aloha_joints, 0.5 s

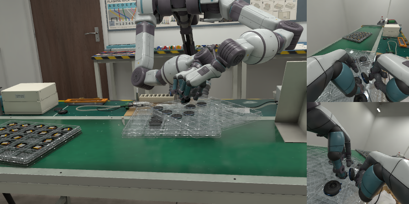R joints 56 -2 -61 98 -37 -105 91, 678 160 64, 45 -2 -89, 69 -63 36, 0, tips 30 54 100, 26 59 153, 8 54 93. L joints 76 54 -58 93 99 -55 -9, 720 202 89, -29 -36 -89, -77 64 -1, 27, tips 22 -25 153, 22 -91 155, 8 -55 92. Torso joints 440. Base. Camera 1962 519 441, -90 -35 -27, -34 94 -6
[1.331, 0.937, -1.013, 1.616, 1.732, -0.955, -0.150, 0.23, 0.022, -0.025, 0.153, 0.022, -0.091, 0.155, 0.008, -0.055, 0.092, 0.980, -0.030, -1.071, 1.706, -0.650, -1.841, 1.591, 0.00, 0.030, 0.054, 0.100, 0.026, 0.059, 0.153, 0.008, 0.054, 0.093, 0.440, 0.000, 0.000, 0.000]

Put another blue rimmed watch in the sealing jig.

[1.317, 0.943, -1.022, 1.667, 1.694, -0.930, -0.106, 0.25, 0.021, -0.024, 0.154, 0.022, -0.093, 0.155, 0.008, -0.054, 0.093, 0.980, -0.031, -1.071, 1.705, -0.650, -1.841, 1.591, 0.00, 0.030, 0.054, 0.100, 0.026, 0.061, 0.154, 0.008, 0.054, 0.093, 0.440, 0.000, 0.000, 0.000]
